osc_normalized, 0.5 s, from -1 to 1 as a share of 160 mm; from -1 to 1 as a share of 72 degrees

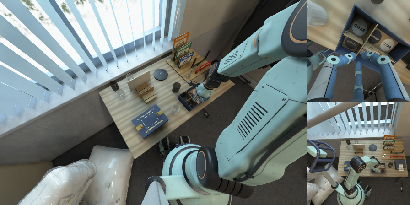R 320 -103 89, 1 1 -100, 50 -86 -1, 19, tips 0 -16 146, 15 8 147, -16 9 147. Base. Camera 35 206 690, 42 -3 -91, -7 -100 0

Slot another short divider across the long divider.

[0.001, 0.004, 0.024, 0.000, 0.000, 0.000, 0.77, 0.000, 0.000, 0.000, 0.000, 0.000, 0.000, 0.000, 0.000, 0.000, 0.000, 0.000, 0.000]
